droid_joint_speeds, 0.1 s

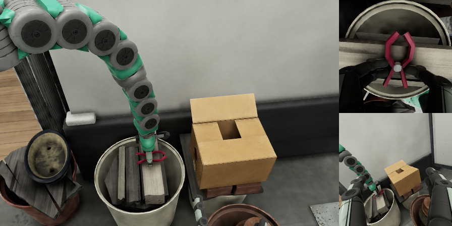R joints 19 23 20 25 67 25 -65, 654 -226 765, 60 80 -9, 75 -60 -29, 126, tips 0 -75 146, 12 74 147, -12 74 147. L joints -19 29 16 19 -7 6 69, 606 215 428, 1 0 -100, -23 -97 0, 29, tips 0 25 130, 12 -21 130, -12 -21 130. Camera 425 -432 1373, 27 64 -72, 92 -38 0

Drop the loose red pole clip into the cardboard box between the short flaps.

[0.00, 0.00, 0.00, 0.00, 0.00, 0.00, 0.00, 0.00, 0.000, 0.000, 0.000, 0.000, 0.000, 0.000, 0.000, 0.000, 0.000, 0.01, -0.14, 0.17, 0.10, -0.42, -0.06, 0.30, 0.89, 0.000, 0.000, 0.000, 0.000, 0.000, 0.000, 0.000, 0.000, 0.000]
